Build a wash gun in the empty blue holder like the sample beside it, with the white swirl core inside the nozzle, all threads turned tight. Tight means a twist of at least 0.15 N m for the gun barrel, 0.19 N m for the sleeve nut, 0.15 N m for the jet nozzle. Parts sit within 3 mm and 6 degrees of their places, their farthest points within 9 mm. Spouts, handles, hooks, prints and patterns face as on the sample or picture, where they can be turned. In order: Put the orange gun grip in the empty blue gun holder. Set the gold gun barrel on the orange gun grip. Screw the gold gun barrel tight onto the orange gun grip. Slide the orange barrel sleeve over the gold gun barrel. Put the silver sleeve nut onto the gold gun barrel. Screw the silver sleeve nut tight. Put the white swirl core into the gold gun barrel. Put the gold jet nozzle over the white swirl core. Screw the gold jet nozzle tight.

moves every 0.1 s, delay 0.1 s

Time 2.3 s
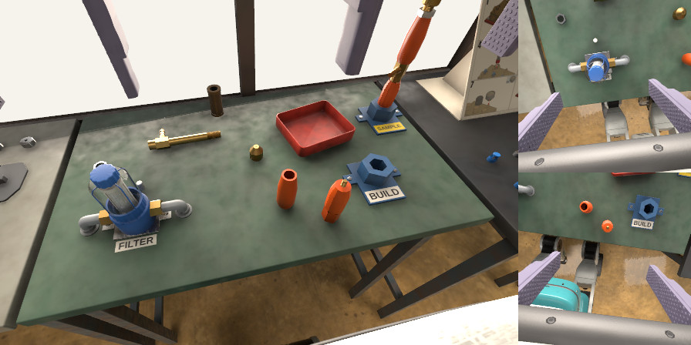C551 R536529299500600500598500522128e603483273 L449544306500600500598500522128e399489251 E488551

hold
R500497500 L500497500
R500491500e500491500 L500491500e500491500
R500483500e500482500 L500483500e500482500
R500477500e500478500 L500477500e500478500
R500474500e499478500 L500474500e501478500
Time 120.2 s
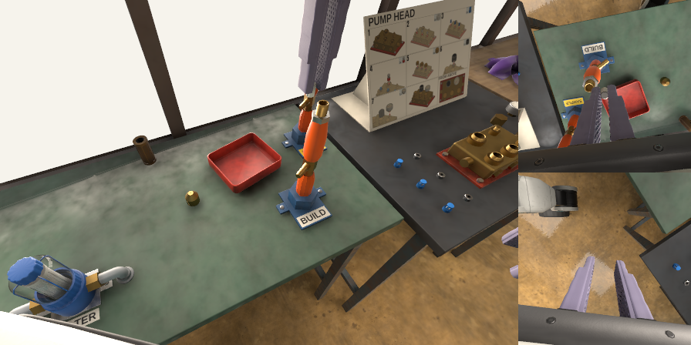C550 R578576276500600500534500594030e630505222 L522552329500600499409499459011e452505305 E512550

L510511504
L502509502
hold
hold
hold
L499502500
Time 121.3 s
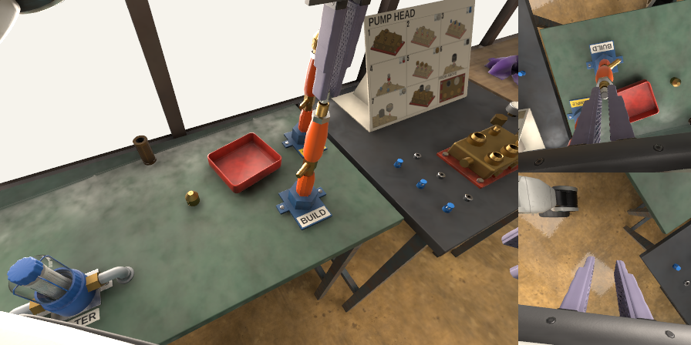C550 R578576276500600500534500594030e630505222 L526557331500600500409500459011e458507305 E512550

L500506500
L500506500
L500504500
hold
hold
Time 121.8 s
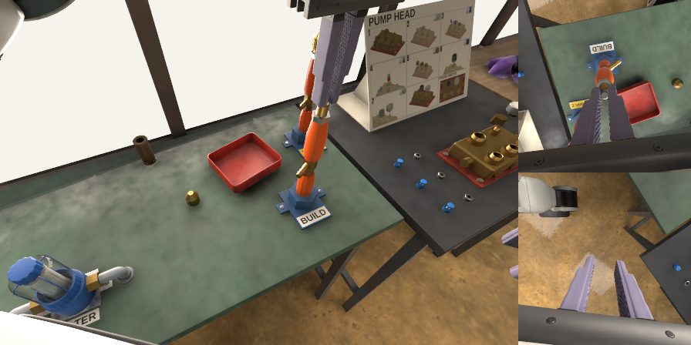C550 R578576276500600500534500594030e630505222 L526559331500600500409500459011e457509306 E512550

L500501500500500500513
hold
hold
hold
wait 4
L499491500500499500530
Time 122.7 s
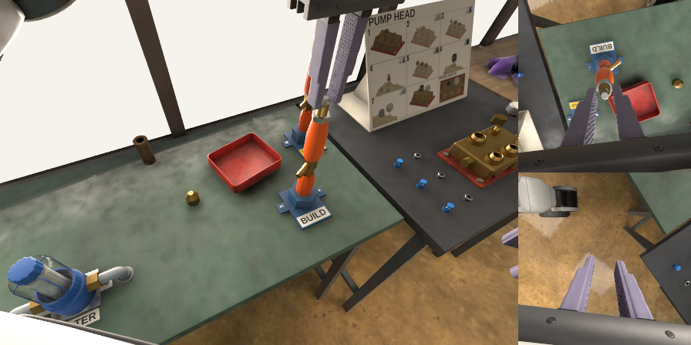C550 R578576276500600500534500594030e630505222 L526559331500600500409500459024e457509306 E512550

L497483501500496500500e501489495
L488484503500490500500
L476491507500485500500
L465504509500483500500
L458516510500483500500
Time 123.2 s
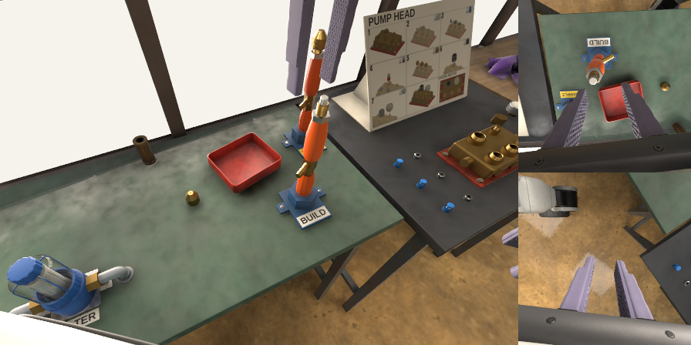C550 R578576276500600500534500594030e630505222 L518554333500600501417501444054e453505305 E512550

L457525508499483500500e456509505
L458530505499483501500
L460534502500483501500
L462536500500483500500
L465538497500483500500
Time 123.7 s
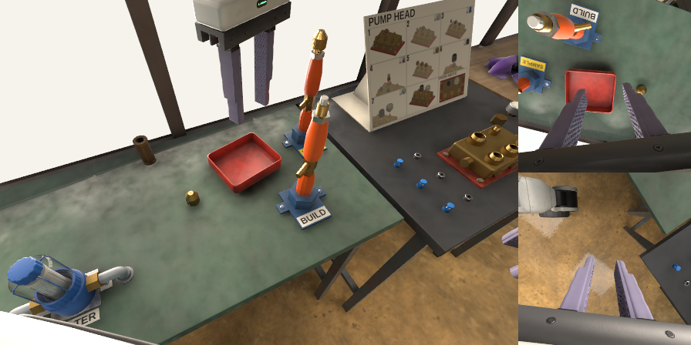C550 R578576276500600500534500594030e630505222 L495570336500600501440500420054e429512307 E512550

L467540494499483501500e468515495
L469541493499482501500e469514493
L470542493500482500500e470517492
L471543493500483500500e472518491
L472543494500483500500
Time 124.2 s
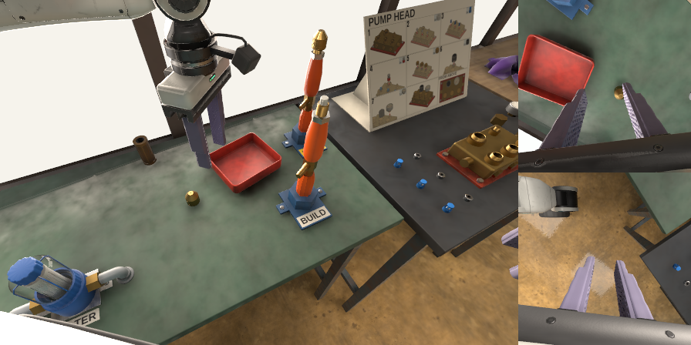C550 R578576276500600500534500594030e630505222 L477593332500600500471500404054e410521304 E512550

L472541496500483500500
L472538497500484500500
L478529498500488500500
L486519499500492500500
L493509501
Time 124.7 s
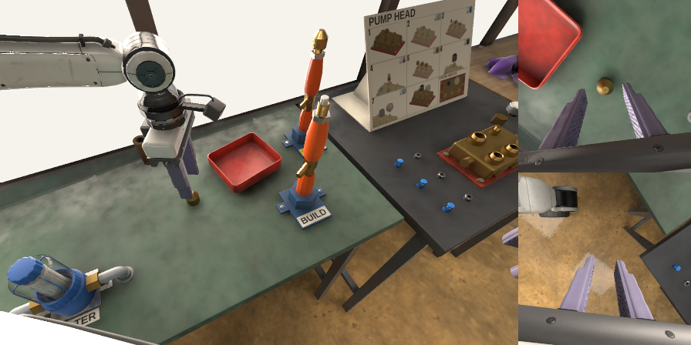C550 R578576276500600500534500594030e630505222 L464612330500600500498500400054e398531299 E512550

L498503500
hold
hold
L501507500
L501516499
L500523499e504505503
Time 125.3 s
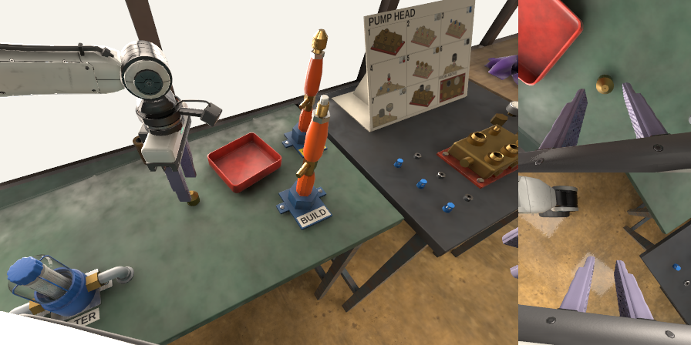C550 R578576276500600500534500594030e630505222 L463615330500600500500500400054e396532298 E512550

L500525500
L501520501500500500500
L500514500
hold
L500501500
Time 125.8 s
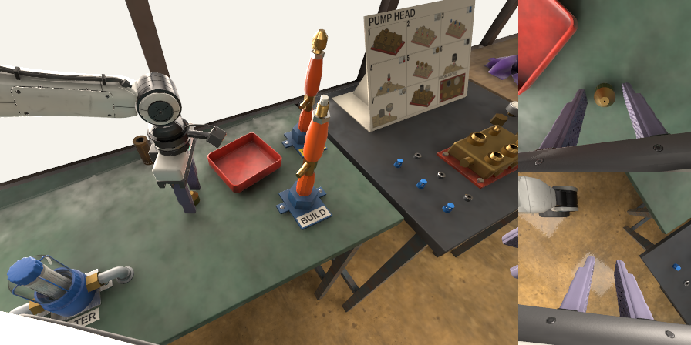C550 R578576276500600500534500594030e630505222 L463626330500600500500500400054e398536299 E512550

hold
L500500500500500500460
L500500500500500500460
L500500500500500500460
hold
L500500500500500500460
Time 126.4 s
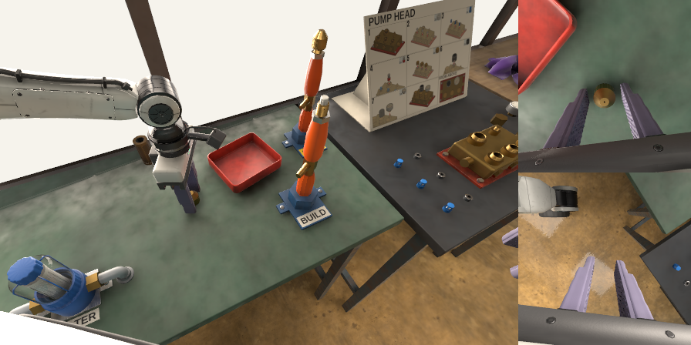C550 R578576276500600500534500594030e630505222 L463627330500600500500500400037e398536299 E512550

L500500500500500500471
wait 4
L500491500500499500500
L502480500500497500500
L507468501500491500500
L513460501500485500500
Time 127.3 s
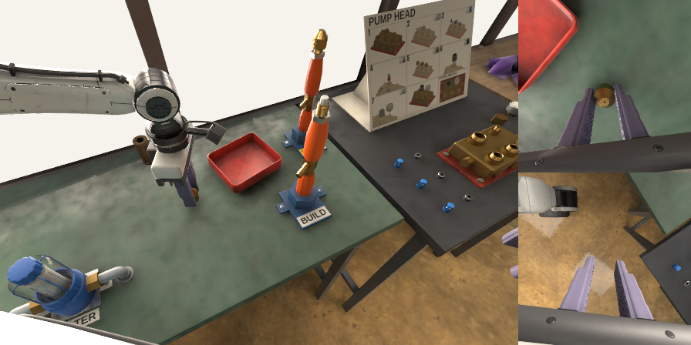C550 R578576276500600500534500594030e630505222 L463622330500600500502500400029e398535299 E512550

L520456501500483501500
L526456500500483501500e519477509
L529457500500483500500e524477510
L530458499499483500500e525479509
L531459498499484500500e527479508
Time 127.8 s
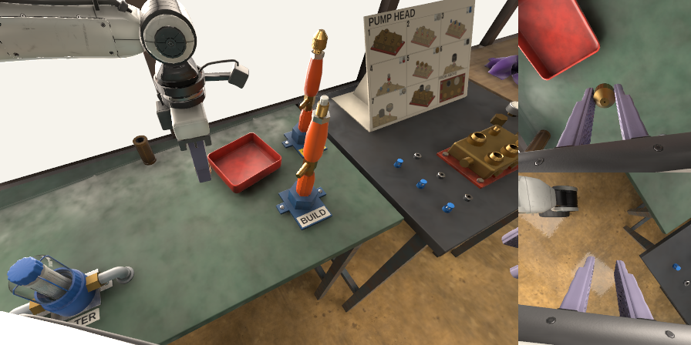C550 R578576276500600500534500594030e630505222 L475599330499600501533501406029e406524303 E512550

L532459498500484500500e527479506
L532460498500483500500e527479504
L532460497500483499500e529477502
L532460497500483500500
L532460498501483500500
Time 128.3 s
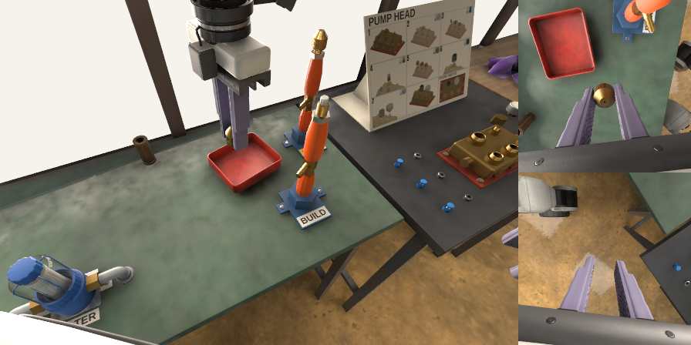C550 R578576276500600500534500594030e630505222 L492576329500600499562500421029e422512306 E512550

L533463499501483500500
L534466500500483500500
L534469501500482500500
L533474502501482499500
L532481503501483499500e535488491
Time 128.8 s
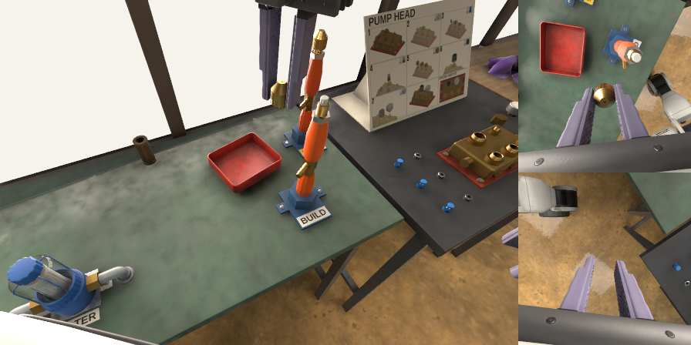C550 R578576276500600500534500594030e630505222 L511556329499600499584501446029e442502304 E512550

L529487504500483500500
L524497504500483500500
L517505503501484499500
L509510502501488499500
L503511501500494500500
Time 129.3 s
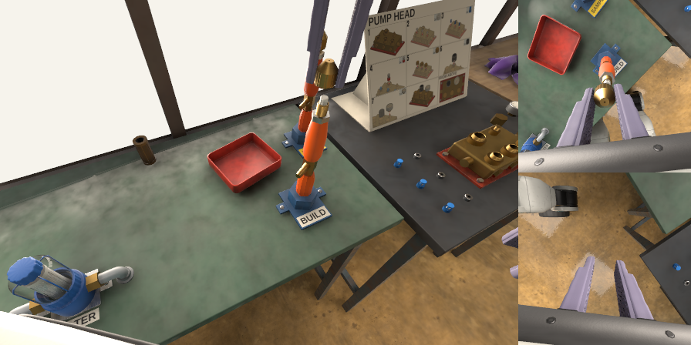C550 R578576276500600500534500594030e630505222 L525551330500600500597500477029e458499301 E512550

L500508500500498500500
L500503500
hold
hold
hold
L500502500
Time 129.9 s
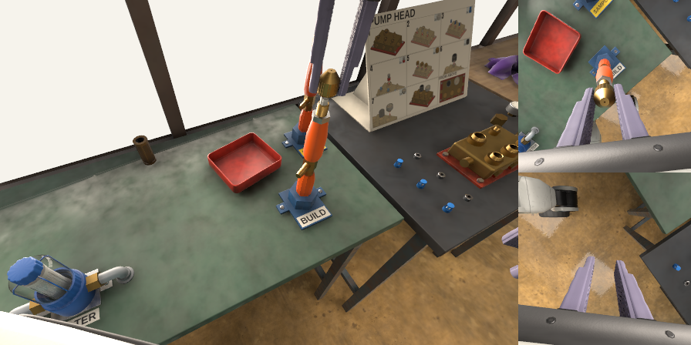C550 R578576276500600500534500594030e630505222 L526554331500600500598500482029e458501302 E512550

L500504500
L500504501
L500504501
L500505500
L500505500
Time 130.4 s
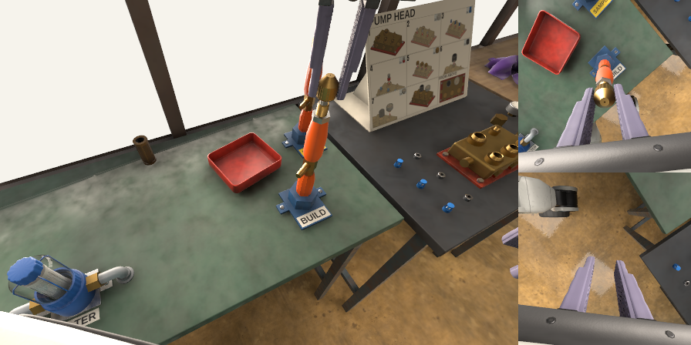C550 R578576276500600500534500594030e630505222 L526557331500600500598500482029e458501302 E512550

L500504500
L500505500
L500505500
L500505500
L500504500
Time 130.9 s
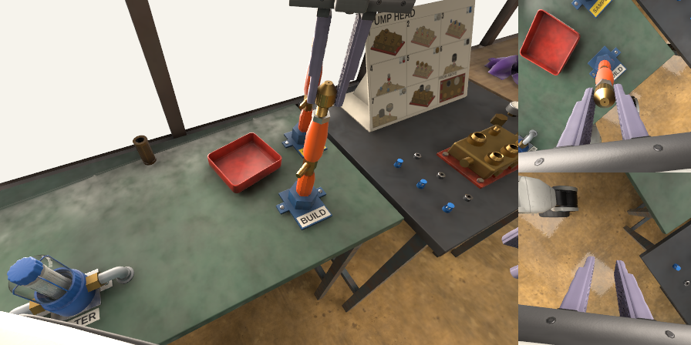C550 R578576276500600500534500594030e630505222 L526559331500600500598500482029e458503303 E512550

L500504500
L500503500
hold
L500500500
hold
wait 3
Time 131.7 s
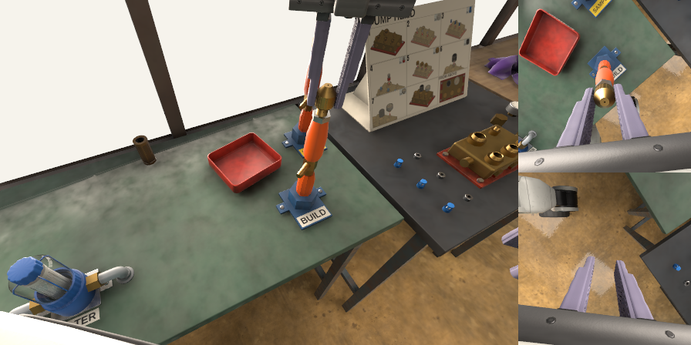C550 R578576276500600500534500594030e630505222 L526560331500600500598500482029e457503303 E512550

hold
L500500500500502500500
L500500500500514500500
L500500500500529500500
L500500500499542500500
L500500500499550500500e501505502
L500500500500554500500
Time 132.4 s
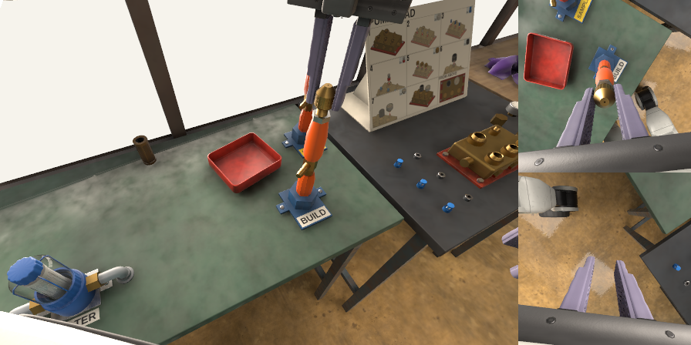C550 R578576276500600500534500594030e630505222 L526560331500600500583500445029e457505304 E512550

L500500500500554500500
L500500500500554500500e501505502
L500500500500554500500
L500500500500554500500
L500500500500554500500e500504502
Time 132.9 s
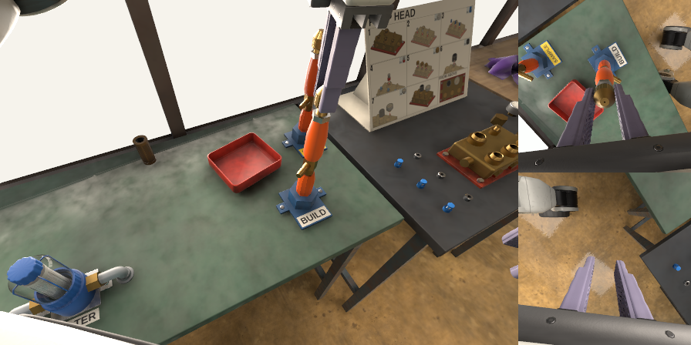C550 R578576276500600500534500594030e630505222 L526560331500600500495500400029e457508306 E512550

L500500500500554500500
L500500500500554500500
L500500500500555500500e501504501
L500500500500555500500
L500500500500554500500
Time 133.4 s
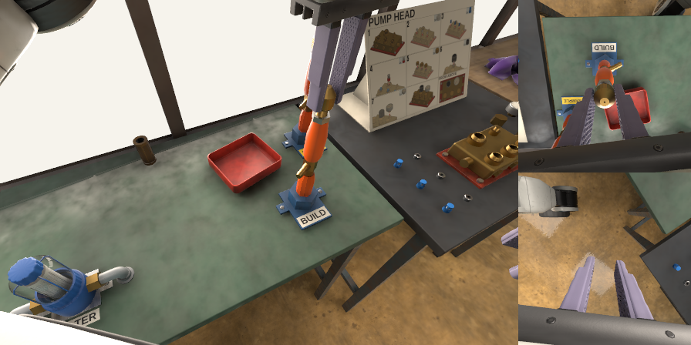C550 R578576276500600500534500594030e630505222 L526560331500600500411500454029e458511307 E512550

L500500500500554500500e500503501
L500500500500554500500
L500500500500553500500
L500500500500546500500e500502500
L500501500500536500510
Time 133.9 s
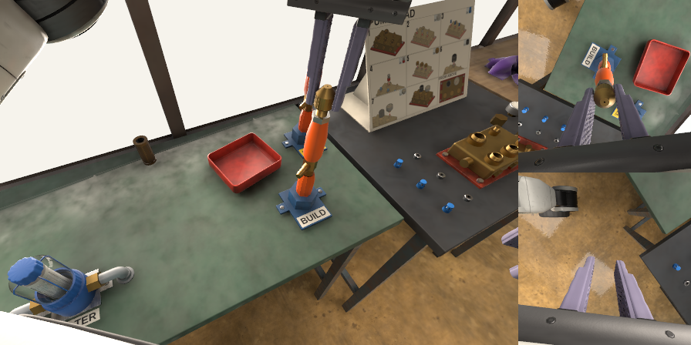C550 R578576276500600500534500594030e630505222 L526560331500600500415500553029e458514308 E512550

L500501500500521500508
hold
hold
L500500500
hold
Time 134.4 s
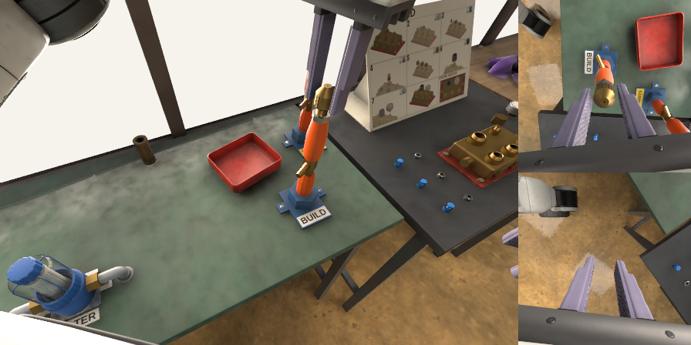C550 R578576276500600500534500594030e630505222 L526560331500600500438500579037e458514308 E512550

hold
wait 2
L500500500500486500500
L500500500500470500500
L500500500500458500500e499495499
L500500500500450500500
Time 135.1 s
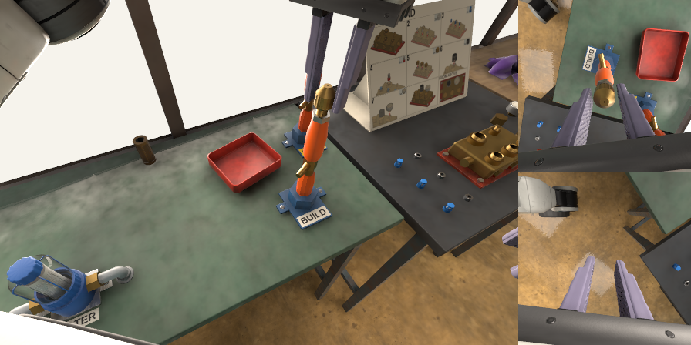C550 R578576276500600500534500594030e630505222 L526560331500600500417500556037e458514308 E512550

L500499500500447500500
L500500500500446500500e499495498
L500500500500446500500
L500500500500446500500
L500500500500446500500e500495499
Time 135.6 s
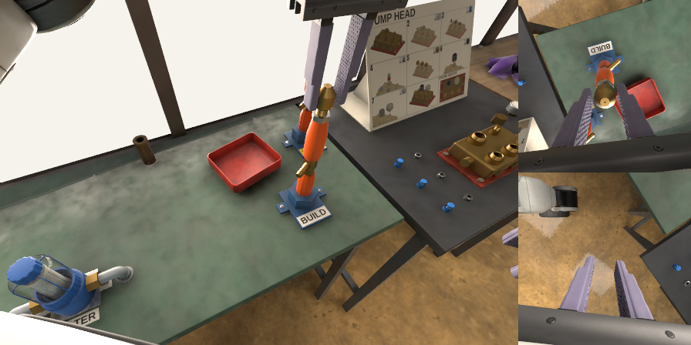C550 R578576276500600500534500594030e630505222 L526560331500600500409500458037e458511307 E512550

L500500500500446501500
L500500500500446501500
L500500500500445500500e499493498
L500500500500445500500
L499500500500446500500
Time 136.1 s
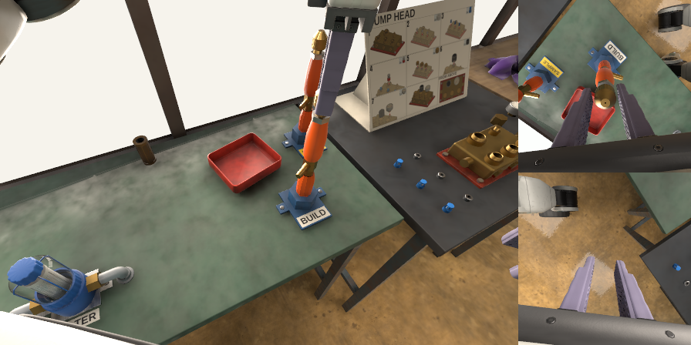C550 R578576276500600500534500594030e630506222 L526561331500600500491500400037e458509306 E512550

L500500500500446500500e499494497
L500500500500446500500
L500499500500446500500
L500500500500446500500e501492497
L500500500500446501500
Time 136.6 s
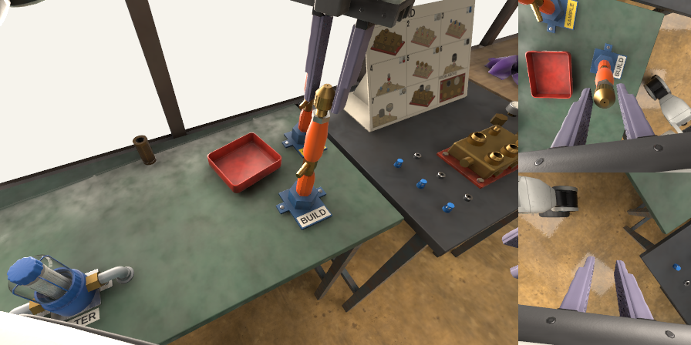C550 R578576276500600500534500594030e630505222 L526560331500600500581500442037e457506305 E512550

L500500500500446500500
L500500500500446500500e500492496
L500500500500446500500
L501499500501446500500
L500500500500446500500e501492495
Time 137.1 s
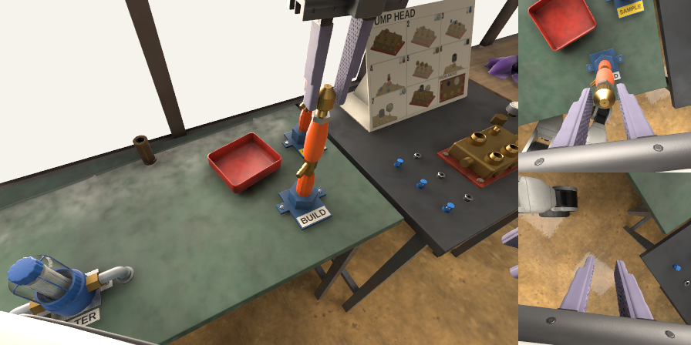C550 R578576276500600500534500594030e630505222 L526560331500600500591500540037e458502303 E512550

L500500500500446500500
L500500500500447500500
L500500500500455500500e500492495
L500500500500465500500
L500500500500480500500
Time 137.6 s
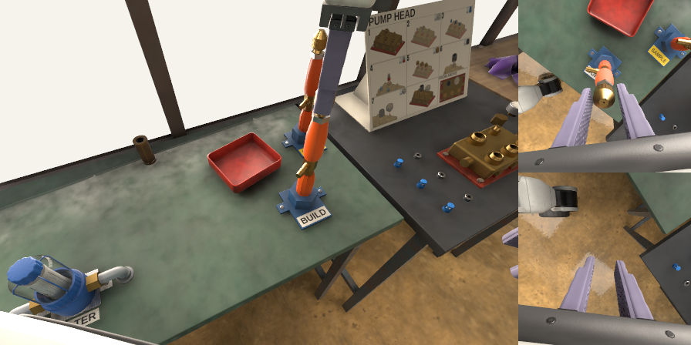C550 R578576276500600500534500594030e630505222 L526560331500600500521500598037e458498300 E512550

L500500500
hold
L500500500501500500463
hold
hold
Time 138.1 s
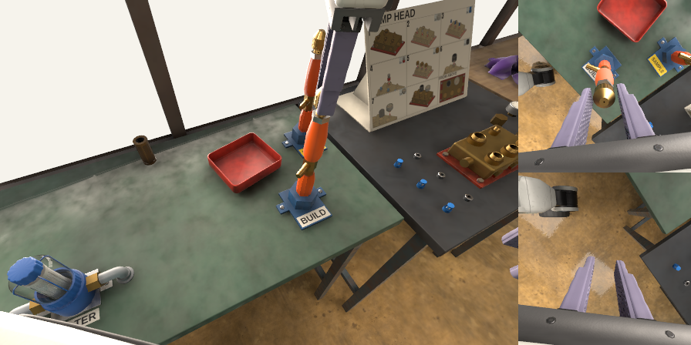C550 R578576276500600500534500594030e630505222 L526560331500600500509500600037e459497299 E512550

hold
hold
hold
L500500500499503500500
L500500500499515500500
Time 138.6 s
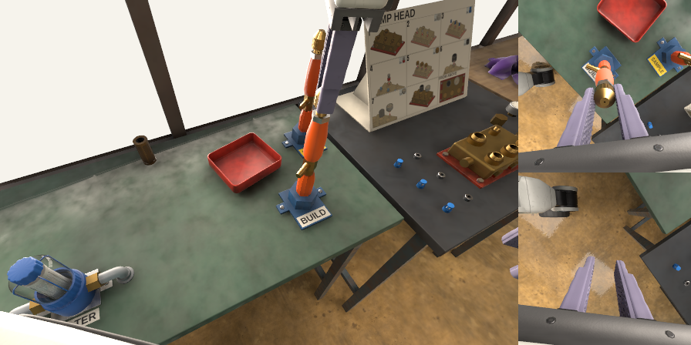C550 R578576276500600500534500594030e630505222 L526560331500600500510500600029e458497299 E512550

L500500500500528500500
L500500500500541500500e498506504
L500500500499550500500
L500500500500553500500e499507504
L500500500500554500500
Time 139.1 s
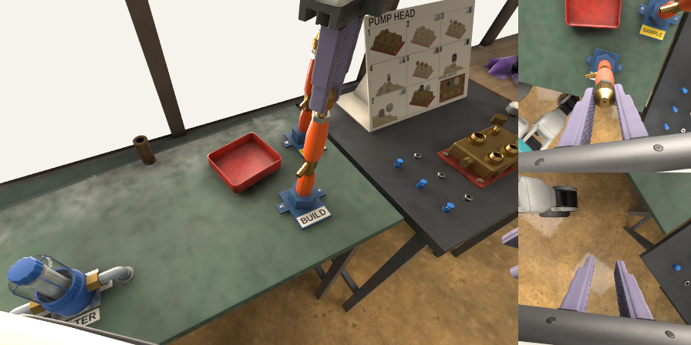C550 R578576276500600500534500594030e630505222 L526560331500600500572500569029e458500301 E512550

L500500500500554500500
L500500500500554500500e500506504
L500500500500555500500
L500500500500555500500
L500500500500554500500e501504502
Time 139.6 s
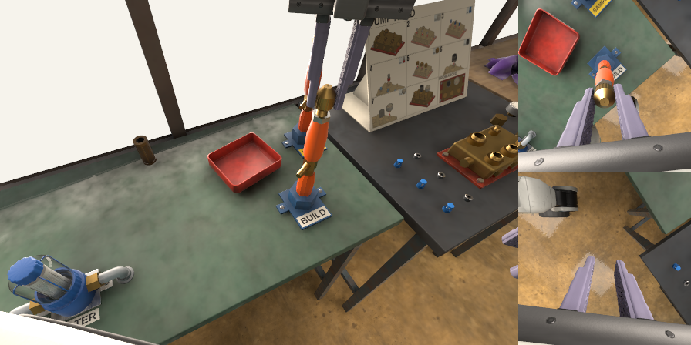C550 R578576276500600500534500594030e630505222 L526561331500600500596500472029e457504304 E512550

L500500500500554500500
L500500500500554500500
L500500500500554500500
L500500500500554500500e501504502
L500500500500554500500
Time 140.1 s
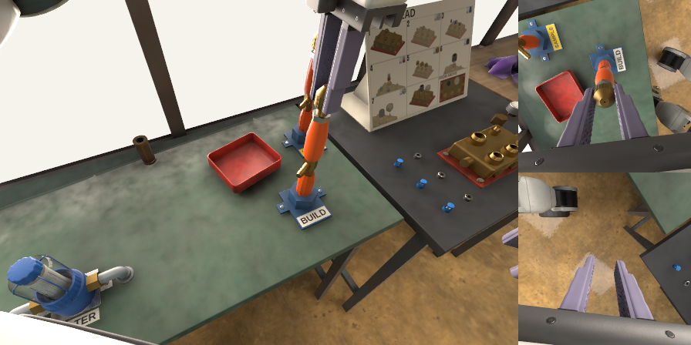C550 R578576276500600500534500594030e630505222 L526561331500600500525500403029e457508306 E512550

L500500500500554500500
L500500500500555500500e501504501
L500500500500555500500
L500500500500554500500
L500500500500554500500e500504501
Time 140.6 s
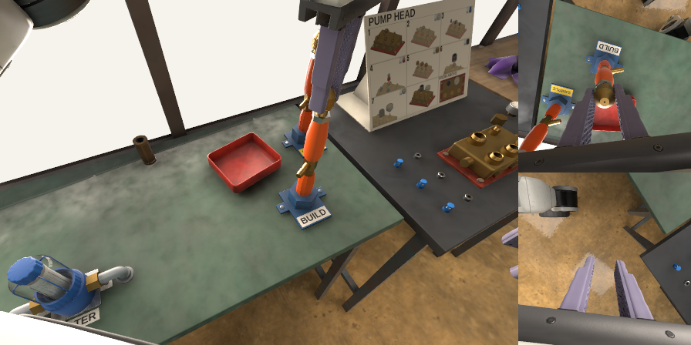C550 R578576276500600500534500594030e630505222 L526561331500600500429500430029e458511307 E512550

L500500500500554500500
L500500500500554500500
L500500500500554500500e500503501
L500500500500555500500
L500500500500553500500
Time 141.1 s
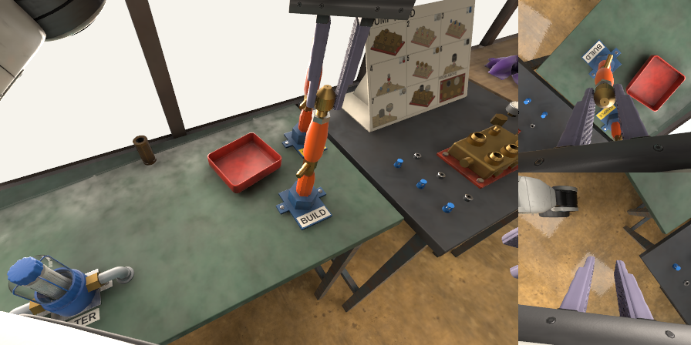C550 R578576276500600500534500594030e630505222 L526561331500600500403500526029e458513307 E512550

L500500500500545500500e500502500
L500500500500535500510
L500500500500520500508
hold
hold
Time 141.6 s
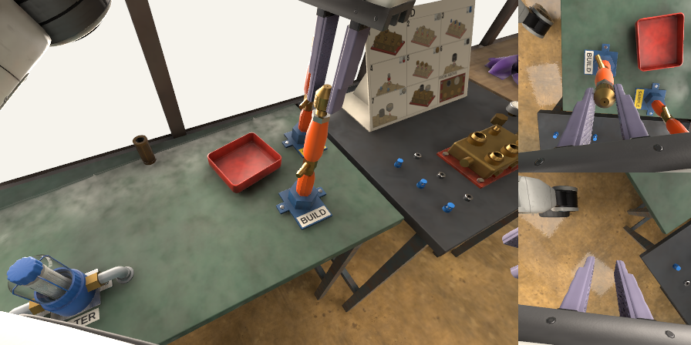C550 R578576276500600500534500594030e630505222 L526561331500600500438500579029e458514308 E512550

hold
hold
hold
hold
L500500500500486500500
L500500500500470500500
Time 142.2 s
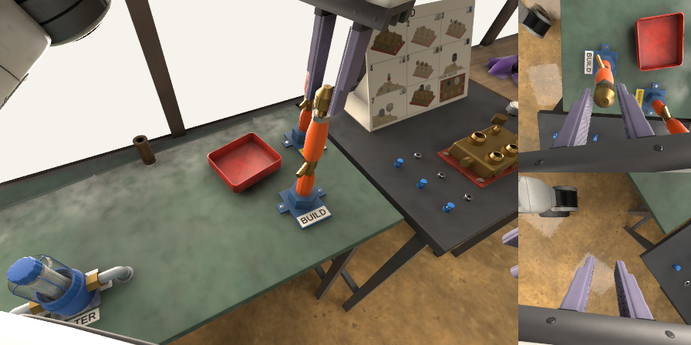C550 R578576276500600500534500594030e630505222 L526561331500600500435500576037e458514308 E512550

L500500500500458500500e499495499
L500500500500450500500
L500500500500447500500
L500500500500446500500e500496499
L500500500500446500500
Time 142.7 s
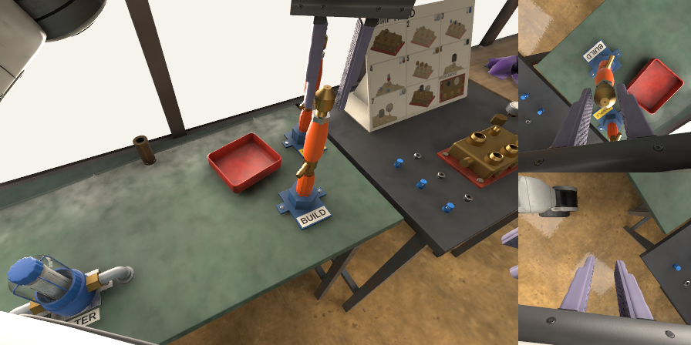C550 R578576276500600500534500594030e630505222 L526561331500600500400500499037e458513307 E512550

L500499500501446500500e499494498
L499500500500446500500
L500500500500446500500
L500500500500446500500e500493498
L500500500500446500500
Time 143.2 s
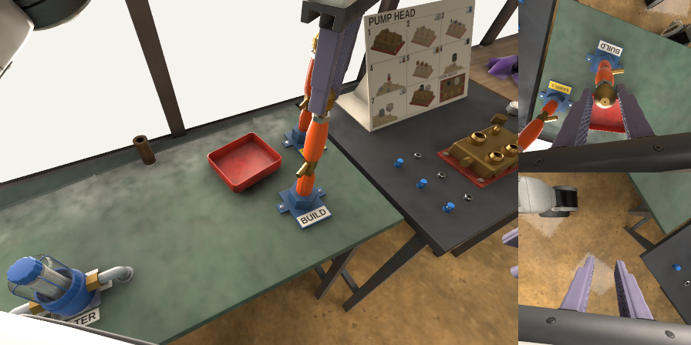C550 R578576276500600500534500594030e630505222 L526561331500600500451500413037e457511307 E512550

L500500500500445500500
L500500500500446500500e501494498
L500500500500446500500
L500500500500446500500e500493497
L500500500500446500500
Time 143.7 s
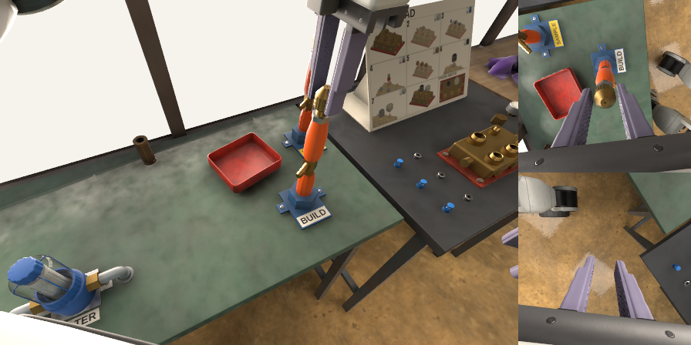C550 R578576276500600500534500594030e630505222 L526561331500600500550500414037e457508305 E512550

L500499500500446500500
L500500500500446500500e500493497
L500500500500446500500
L500500499500446500500e500492496
L500500500500445500500
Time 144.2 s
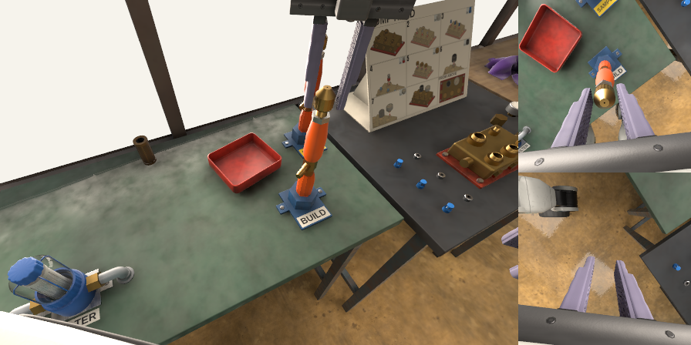C550 R578576276500600500534500594030e630505222 L526561331500600500600500500037e457504304 E512550

L500500500500445500500
L500500500500446500500e500491495
L500500500500446500500
L500499500500448500500
L500500500500455500500e501493495
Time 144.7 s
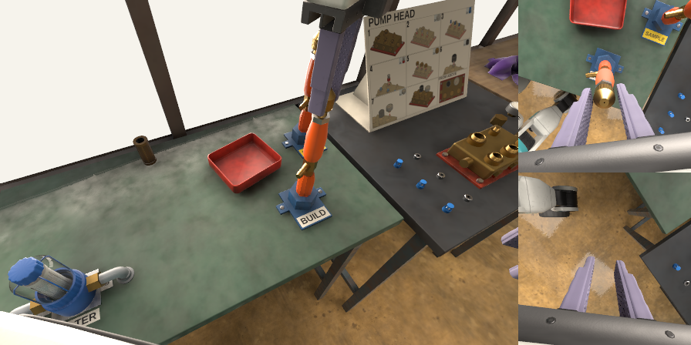C550 R578576276500600500534500594030e630505222 L526561331499600500550501586037e458500301 E512550

L500500500501465500500
L500500500501481500500
L500500500500494500500
hold
L500500500500500500463
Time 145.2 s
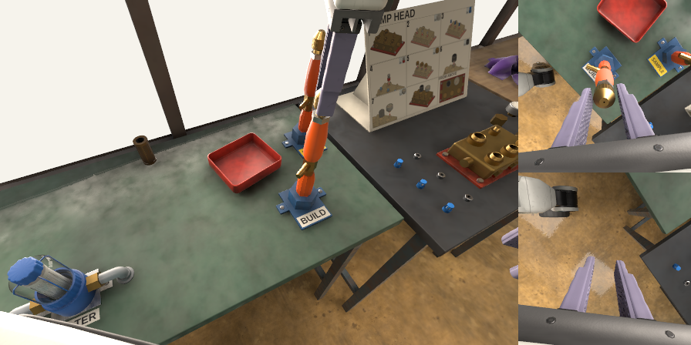C550 R578576276500600500534500594030e630505222 L526561331499600500509500600037e458497300 E512550

hold
hold
hold
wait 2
L500500500500503500500
L500500500500515500500
